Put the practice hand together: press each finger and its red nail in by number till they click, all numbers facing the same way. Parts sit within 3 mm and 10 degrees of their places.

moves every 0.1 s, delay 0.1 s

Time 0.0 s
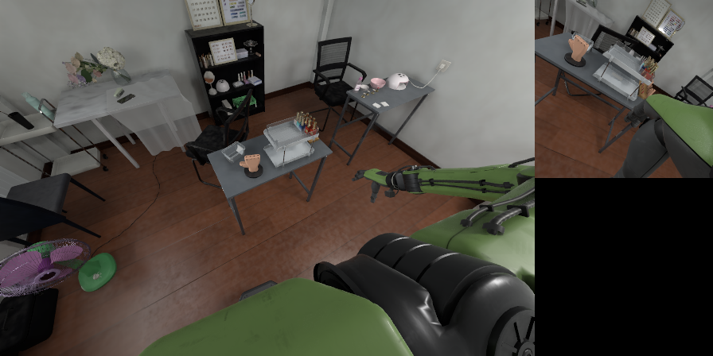C554 R606665349500600500464500593096t515488623i521606624m504606625r487607622e618561282 E479554

hold
B500500501
B500500505
B500500510
B500500515
B500500519
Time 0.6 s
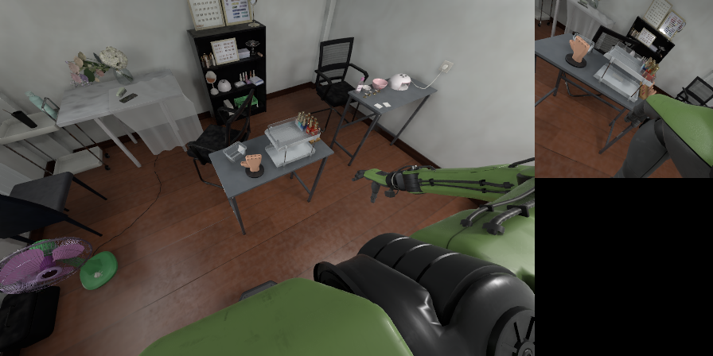C554 R606665349500600500464500593096t515488623i521606624m504606625r487607622e618561282 E479554

B500500524
R499499500 B500500528
B500500533
R499500500 B500500537
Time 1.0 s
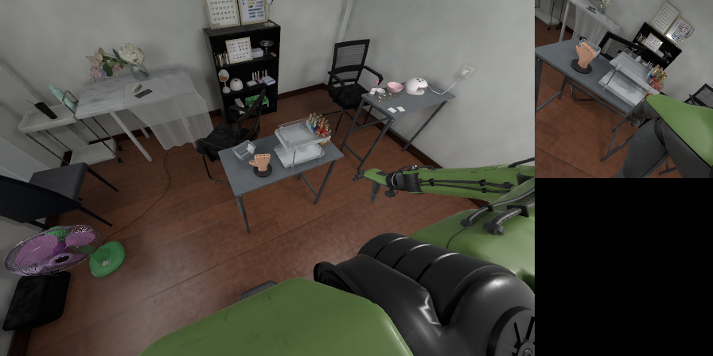C554 R606665349500600500464500593096t515488623i521606624m504606625r487607622e618561282 E479554

B500500541
B500500545
R499499500 B500500550
B500500554
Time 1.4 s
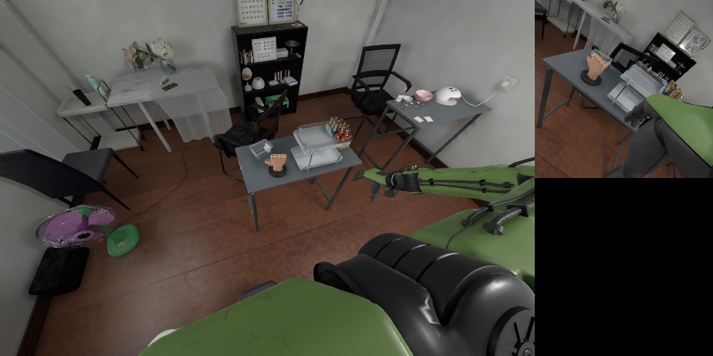C554 R606665349500600500464500593096t515488623i521606624m504606625r487607622e618561282 E479554

B500500557
B500500560
B500500563
R499499500 B500500567
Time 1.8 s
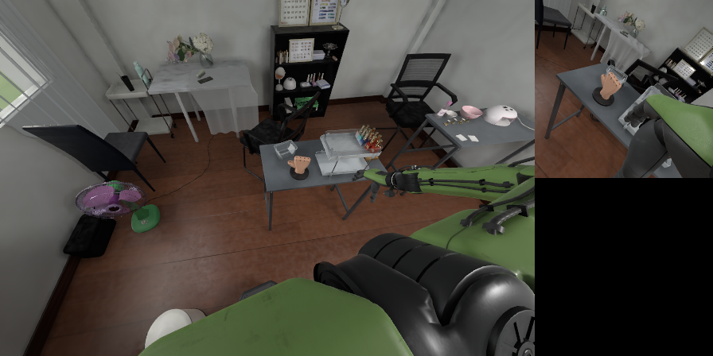C554 R606665349500600500464500593096t515488623i521606624m504606625r487607622e618561282 E479554

B500500570
B500500573
B500500575
B500500578
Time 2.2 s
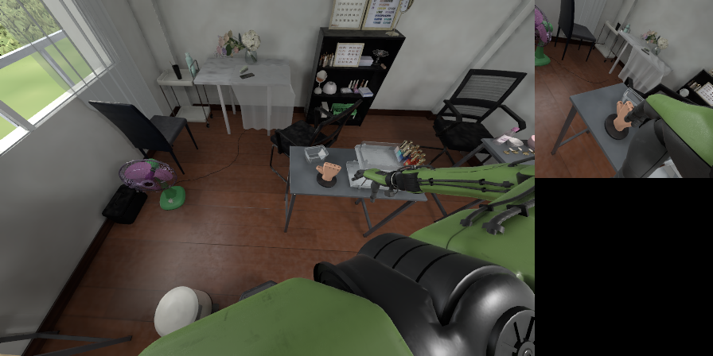C554 R606665349500600500464500593096t515488623i521606624m504606625r487607622e618561282 E479554

B500500579
B500500582
B500500583
B500500585
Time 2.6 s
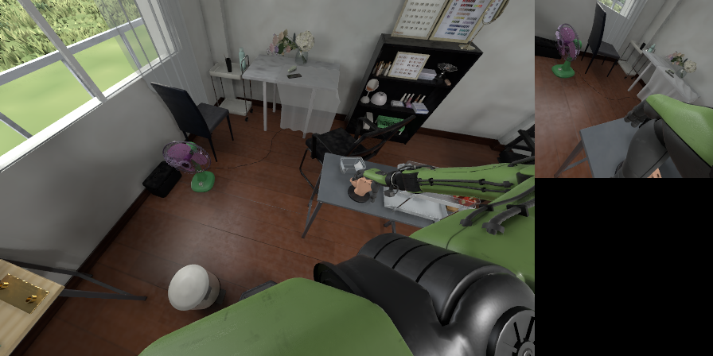C554 R606665349500600500464500593096t515488623i521606624m504606625r487607622e618561282 E479554

B500500586
B500500587
R499499500 B500500588
B500500588
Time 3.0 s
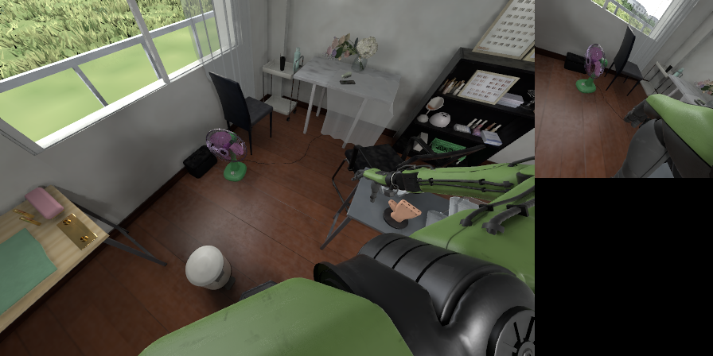C554 R606665349500600500464500593096t515488623i521606624m504606625r487607622e618561282 E479554

B500500588
B500500588
B500500588
B500500587
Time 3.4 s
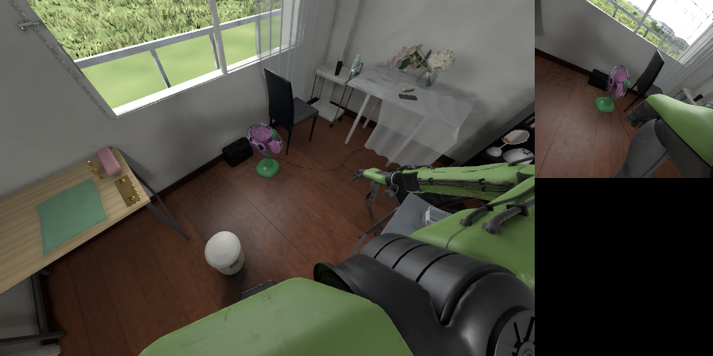C554 R605665349500600500464500593096t515488623i521606624m504606625r487607622e618561282 E479554

B500500585
B500500585
B500500583
B500500581
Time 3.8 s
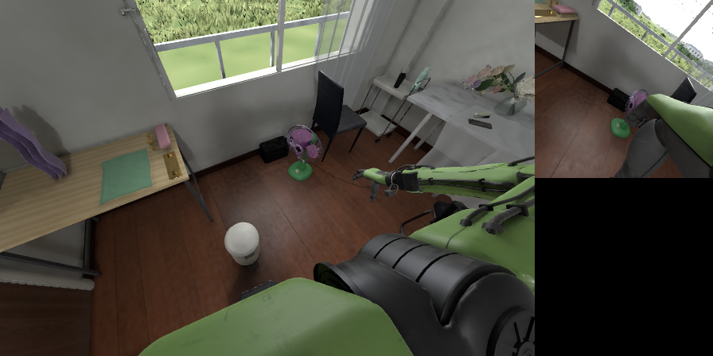C554 R605665349500600500464500593096t515488623i521606624m504606625r487607622e618561282 E479554

B500500579
R500500499 B500500578
B500500575
B500500572
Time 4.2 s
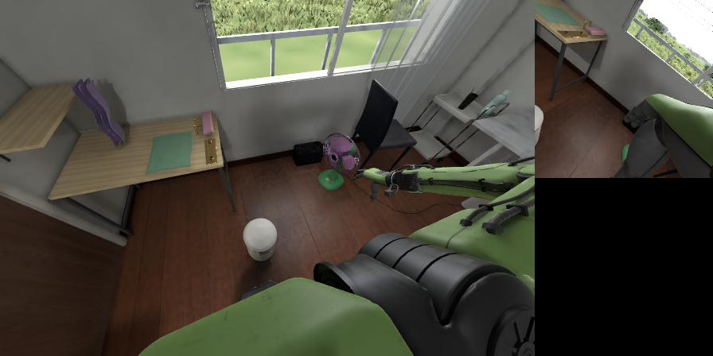C554 R606665349500600500464500593096t515488623i521606624m504606625r487607622e618561282 E479554

B500500569
B500500566
B500500563
B500500559
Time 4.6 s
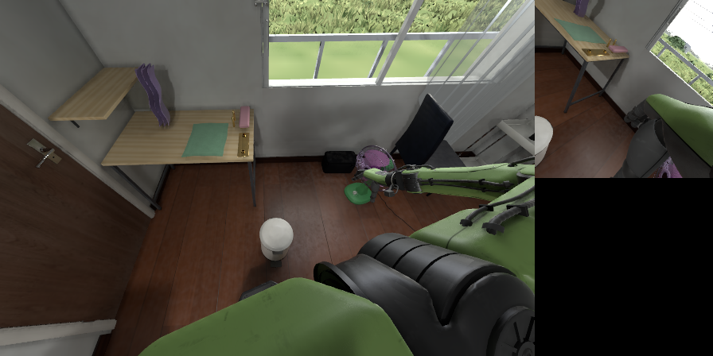C554 R606665349500600500464500593096t515488623i521606624m504606625r487607622e618561282 E479554

B500500555
B500500552
B500500548
B500500544
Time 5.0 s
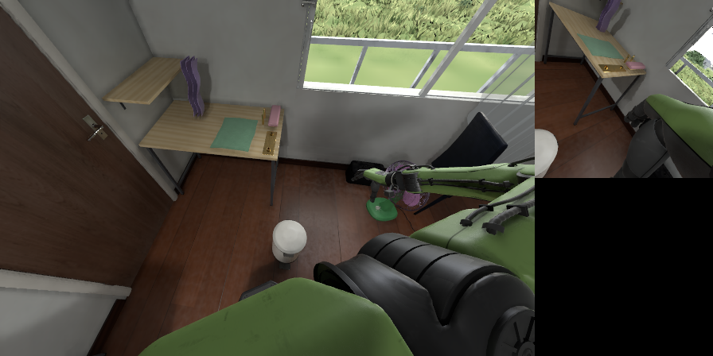C554 R606665349500600500464500593096t515488623i521606624m504606625r487607622e618561282 E479554

R501500499 B500500540
B500500536
B500500531
B500500526
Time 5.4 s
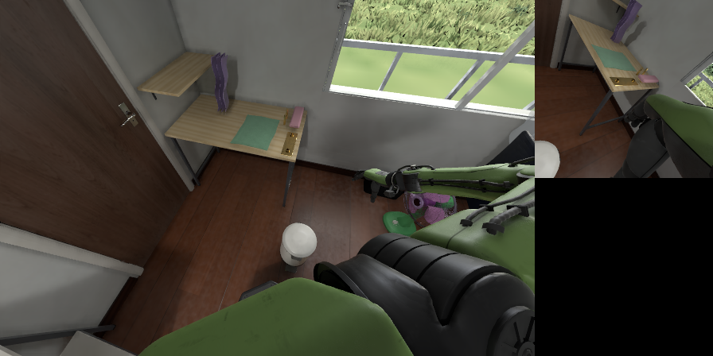C554 R606665349500600500464500593096t515488623i521606624m504606625r487607622e618561282 E479554

B500500522
B500500518
R501500499 B500500513
B500500508
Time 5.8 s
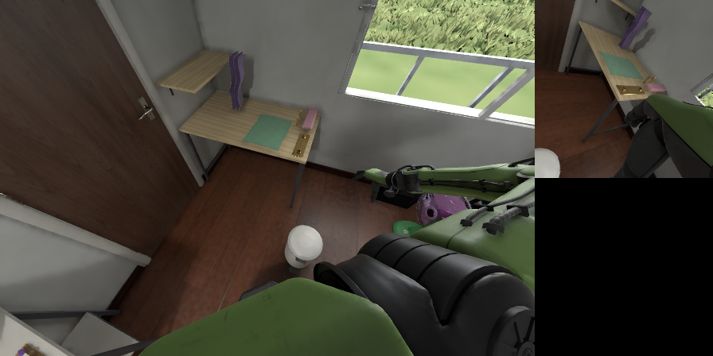C554 R606665349500600500464500593096t515488623i521606624m504606625r487607622e618561282 E479554

hold
B497500501
B490500500
B481500500
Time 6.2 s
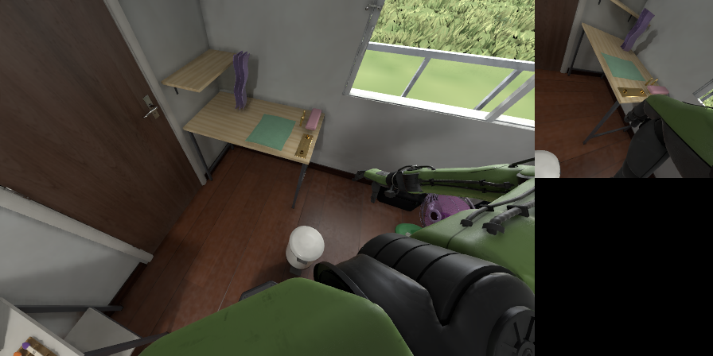C554 R606665349500600500464500593096t515488623i521606624m504606625r487607622e618561281 E479554

B473500499
B466500500
B460500500
B453500500
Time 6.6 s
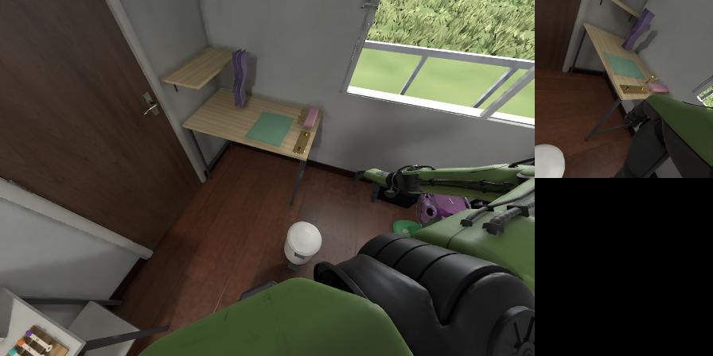C554 R606665349500600500464500593096t515488623i521606624m504606625r487607622e618561281 E479554

B447500501
R500499499 B442500501
B438500501
B434500501
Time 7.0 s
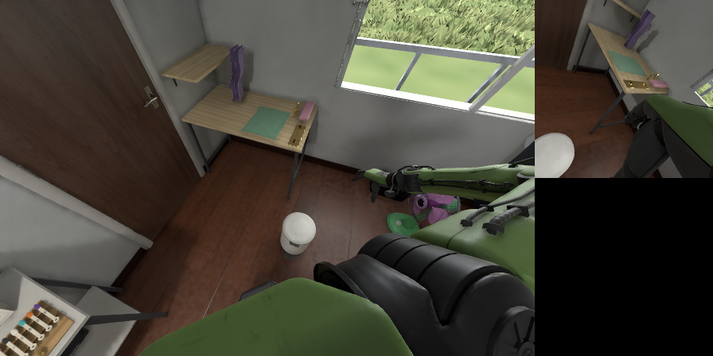C554 R606665349500600500464500593096t515488623i521606624m504606625r487607622e618561281 E479554

B431500501
B429500501
B428500501
B429500501
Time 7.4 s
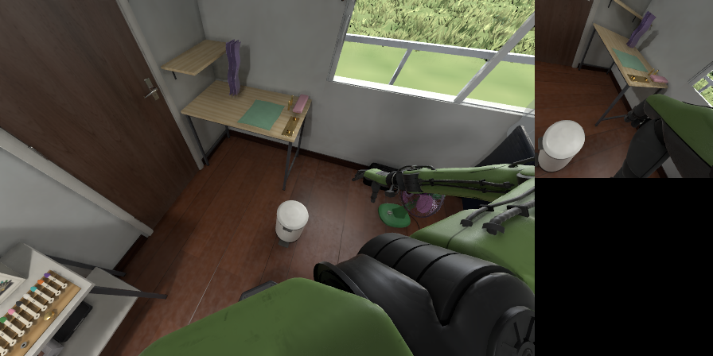C554 R606665349500600500464500593096t515488623i521606624m504606625r487607622e618561281 E479554

B429500501
B431500501
B434500501
B437500501
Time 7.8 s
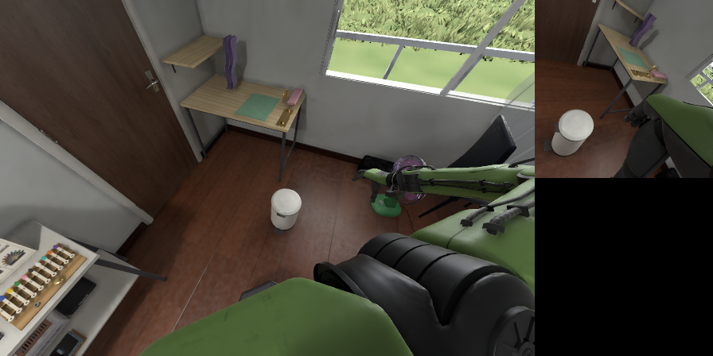C554 R606665349500600500464500593096t515488623i521606624m504606625r487607622e618561282 E479554

B442500501
B447500500
B452500500
B459500501
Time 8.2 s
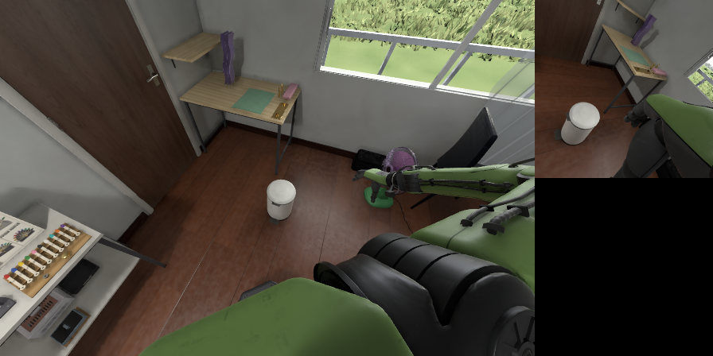C554 R606665349500600500464500593096t515488623i521606624m504606625r487607622e618561282 E479554

B466500501
B473500500
B480500500
B489500500
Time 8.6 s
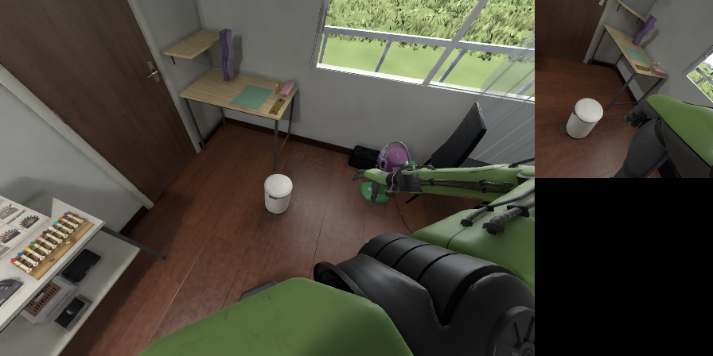C554 R606665349500600500464500593096t515488623i521606624m504606625r487607622e618561282 E479554

B496500499
B499500494
B498500486
B497500476
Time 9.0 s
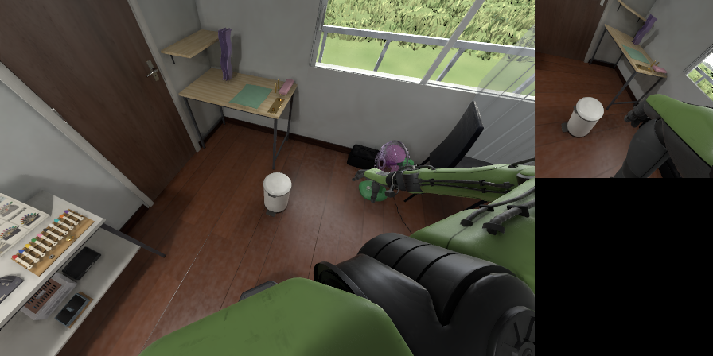C554 R606665349500600500464500593096t515488623i521606624m504606625r487607622e618561281 E479554

B495500467
R502500497 B494500459
B493500452
B492500445
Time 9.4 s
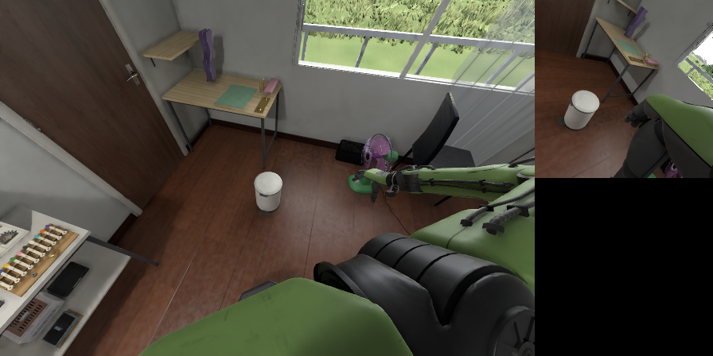C554 R606665349500600500464500593096t515488623i521606624m504606625r487607622e618561282 E479554

B491501438
B490501432
B489501428
R501500499 B488501425
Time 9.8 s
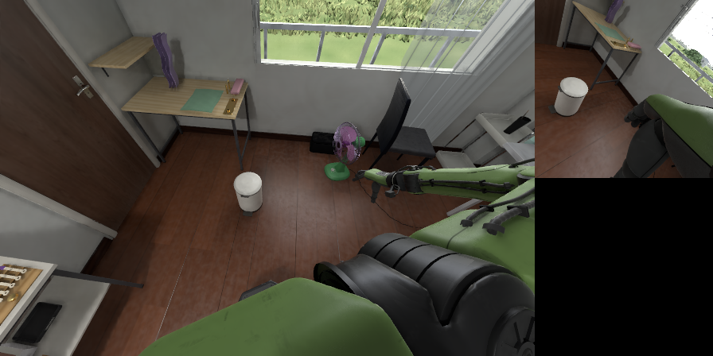C554 R606665349500600500464500593096t515488623i521606624m504606625r487607622e618561281 E479554

B488501421
B488501419
R499499499 B488501418
B487501418
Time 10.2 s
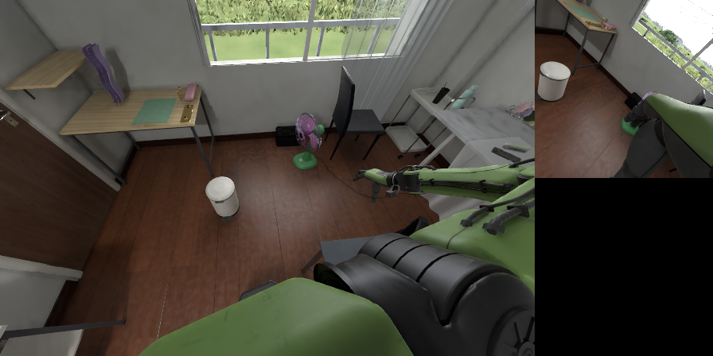C554 R607665349500600500464500593096t515488623i521606624m504606625r487607622e618561281 E479554

B487501418
B488501420
B489501423
B489501427
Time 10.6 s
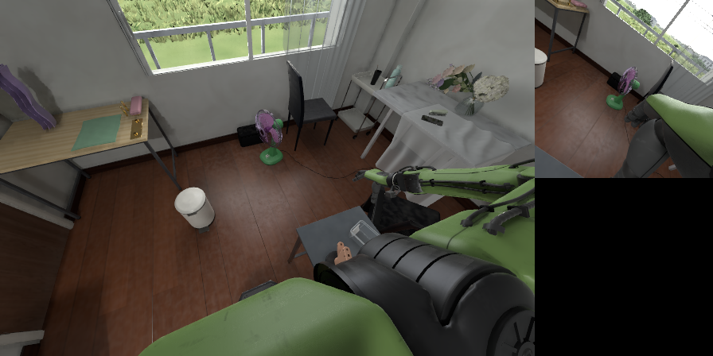C554 R606665349500600500464500593096t515488623i521606624m504606625r487607622e618561281 E479554

B489501432
B490501438
R499499500 B492501444
B493501451
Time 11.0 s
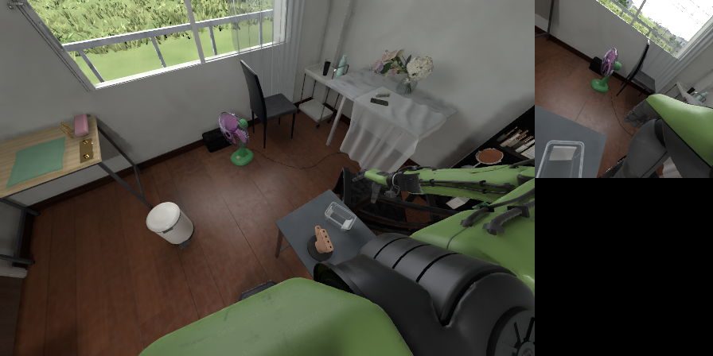C554 R607665349500600500464500593096t515488623i521606624m504606625r487607622e618561281 E479554

B494501458
B495500467
B496500475
R498500501 B497500483
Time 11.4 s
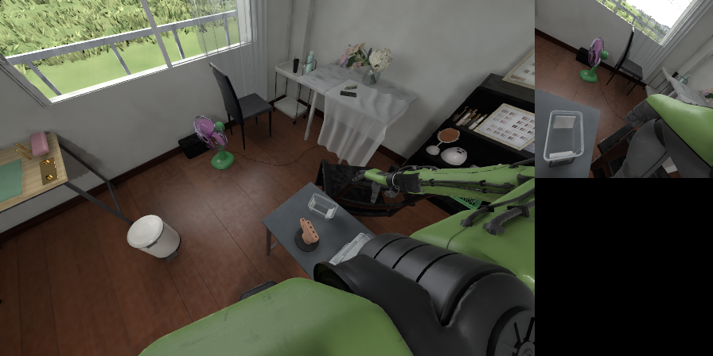C554 R606665349500600500464500593096t515488623i521606624m504606625r487607622e618561281 E479554

R498499501
hold
R499500501
hold
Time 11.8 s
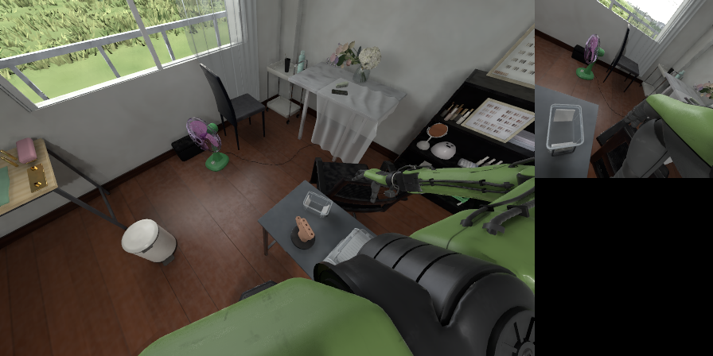C554 R606665349500600500464500593096t515488623i521606624m504606625r487607622e618561282 E479554

hold
hold
E495501
E476502
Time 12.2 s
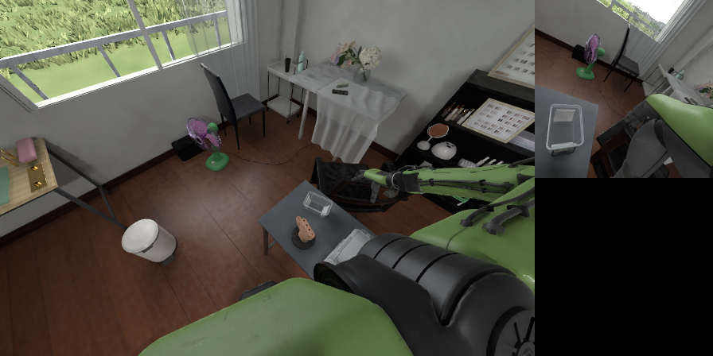C554 R606665349500600500464500593096t515488623i521606624m504606625r487607622e618561282 E479554

E446505
E412509
E383512
E364514
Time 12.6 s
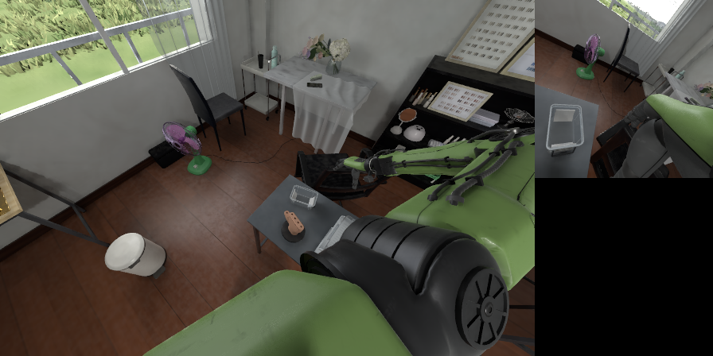C555 R582665366500600500447500585096t515488623i521606624m504606625r487607622e606561302 E468555

E359515
E367514
E387512
E419509
